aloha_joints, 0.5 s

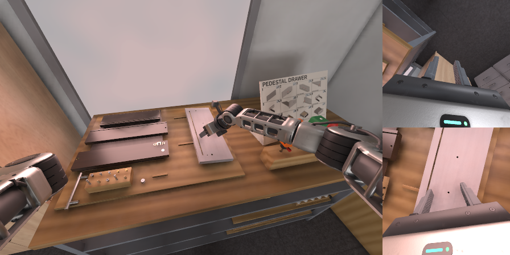R joints 65 30 -82 67 65 -44 11, 627 -139 60, 49 28 -83, 50 -86 0, 66. L joints 62 8 99 112 118 96 -87, 172 541 85, 0 0 -100, -57 82 0, 37. Torso joints 480. Base. Camera 124 -8 541, 75 -8 -66, -10 -99 0
[1.081, 0.146, 1.736, 1.950, 2.052, 1.670, -1.512, 0.33, 1.129, 0.524, -1.425, 1.178, 1.133, -0.762, 0.193, 0.60, 0.480, 0.000, 0.000, 0.000]

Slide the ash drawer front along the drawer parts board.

[1.083, 0.145, 1.731, 1.952, 2.048, 1.672, -1.511, 0.33, 1.090, 0.537, -1.448, 1.211, 1.079, -0.724, 0.248, 0.60, 0.478, 0.000, 0.000, 0.000]
